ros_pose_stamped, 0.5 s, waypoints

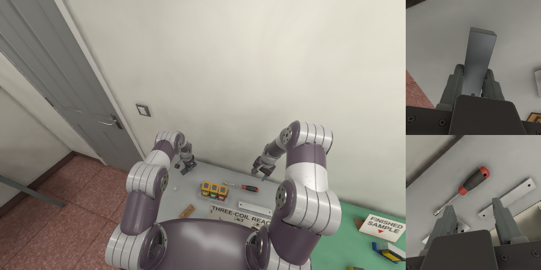R 427 -291 186, 0 0 -100, -65 -76 0, 55. L 517 138 70, 0 0 -100, -70 -72 0, 30. Base. Camera 25 4 905, 70 5 -71, 6 -100 0
right_pose: {position: {x: 0.4266, y: -0.2912, z: 0.1856}, orientation: {x: -0.937, y: 0.350, z: 0.002, w: 0.000}}
right_gripper: {position: 0.0553}
left_pose: {position: {x: 0.5168, y: 0.1376, z: 0.0695}, orientation: {x: -0.927, y: 0.376, z: -0.001, w: 0.001}}
left_gripper: {position: 0.0297}
base: {forward: 0.0000, left: 0.0000, turn_left: 0.000}

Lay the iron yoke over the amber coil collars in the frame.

right_pose: {position: {x: 0.4267, y: -0.2913, z: 0.1855}, orientation: {x: -0.937, y: 0.350, z: 0.002, w: 0.000}}
left_pose: {position: {x: 0.4892, y: 0.0514, z: 0.1459}, orientation: {x: -0.774, y: 0.633, z: -0.001, w: 0.002}}
left_gripper: {position: 0.0195}
base: {forward: 0.0001, left: 0.0000, turn_left: 0.000}
